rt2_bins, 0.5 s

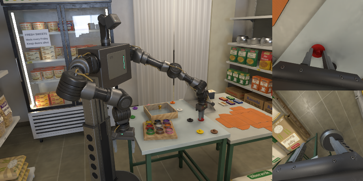R 401 -381 176, 0 0 -100, -93 -37 0, 80. L 610 447 26, 0 -1 -100, -26 -96 1, 32. Camera 913 -1105 786, -48 82 -31, 87 49 -5

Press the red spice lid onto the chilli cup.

0 128 128 128 128 128 128 69 128 128 126 128 128 128 255
